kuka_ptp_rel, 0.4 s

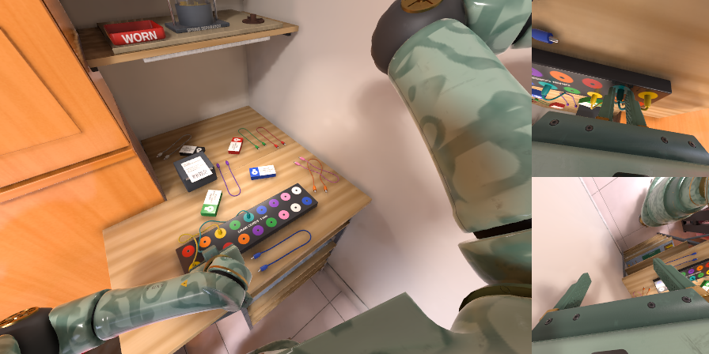R joints 112 6 61 131 18 123 -6, 142 -490 380, 0 0 -100, 0 100 0, 110. L joints 51 14 -93 112 56 -134 155, 386 34 43, 61 15 -78, -25 97 0, 19. Torso joints 353. Base. Head -20 47. Camera 136 -28 590, 64 -24 -73, -34 -94 0

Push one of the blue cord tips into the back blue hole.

L: PTP_REL {A1 -1.79, A2 0.12, A3 1.97, A4 1.45, A5 0.37, A6 -2.83, A7 -0.04}
L: GRIP(25.7)
